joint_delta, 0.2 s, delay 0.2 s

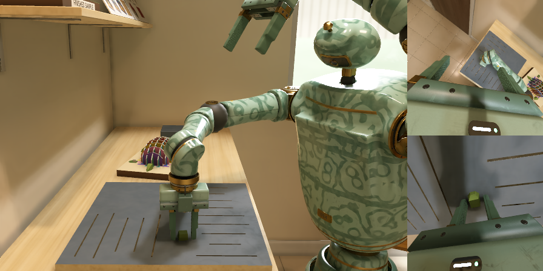R joints 102 1 -92 58 -125 105 132, 608 5 32, 1 0 -100, -95 31 -1, 37. L joints 154 22 -86 80 150 -129 106, 522 107 473, 53 0 -85, 0 -100 0, 110. Torso joints 200. Base. Camera 916 751 490, -42 -87 -26, -90 43 2

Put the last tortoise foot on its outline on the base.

R500498500497500500499463 B500500500
